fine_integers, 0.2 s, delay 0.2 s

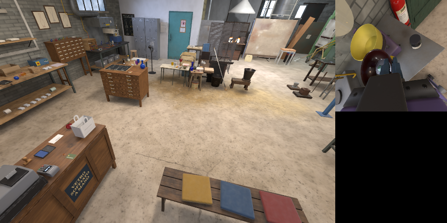R 510 -135 1174, 70 -15 -70, -51 -79 -34, 11. Base. Camera -579 465 2071, -79 -17 -58, -23 97 3
51017,-13528,117407,-26261,9774,-11588,1142,0,0,0

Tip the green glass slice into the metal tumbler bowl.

50924,-13639,117474,-26210,9778,-11591,0,474,41,-8
